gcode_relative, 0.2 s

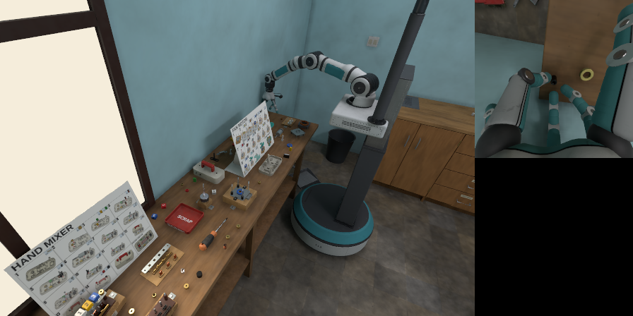R 728 -208 35, 0 0 -100, 68 73 0, 25, tips 0 -21 147, 113 -36 129, 12 17 146, -12 17 147, -112 -36 129. Base. Camera -40 1562 958, 41 -69 -60, -85 -52 2

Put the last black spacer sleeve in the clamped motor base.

G91 G1 X-0.1 Y0.1 Z-8.3 A0.0 B0.0 C0.0 S25.3
